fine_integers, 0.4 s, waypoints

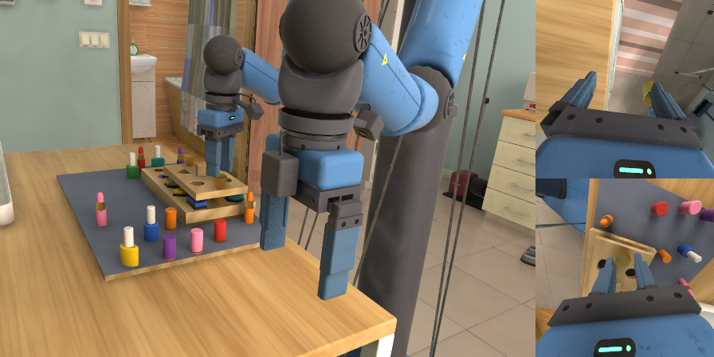R 367 -81 125, 0 1 -100, 88 48 0, 34. L 505 385 185, 0 0 -100, 0 100 0, 94. Base. Camera 761 705 409, -52 -79 -32, -85 53 7
36654,-8130,12520,-16035,-27011,-93,3378,50457,38480,18533,-9,31401,11,9400,0,0,0

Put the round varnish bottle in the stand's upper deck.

43440,-6601,13601,-14170,-28699,339,2678,50466,38472,18528,-5,31399,22,9400,12,10,2
